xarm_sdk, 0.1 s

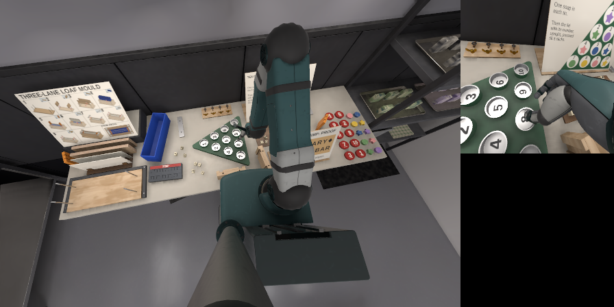R 428 88 96, -6 43 -90, 85 -46 -27, 20, tips 16 22 124, 15 72 126, 6 44 74. Base. Head -3 68. Camera -3 170 893, 37 -2 -93, -5 -100 0
arm.set_servo_cartesian([427.9, 87.6, 96.1, -163.2, -19.5, 55.9])
arm.set_gripper_position(181)
arm.move_thumb(15.6, 22.2, 124.1)
arm.move_index(15.3, 71.6, 125.6)
arm.move_middle(6.3, 43.7, 74.0)
base.move(0.0, 0.0, 0.0)
head.move(-2.6, 68.0)

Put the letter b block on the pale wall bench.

arm.set_servo_cartesian([455.1, 36.8, 96.7, -165.5, -17.9, 54.7])
arm.move_thumb(15.7, 23.0, 124.2)
arm.move_index(15.2, 71.1, 125.6)
arm.move_middle(6.4, 43.7, 74.4)
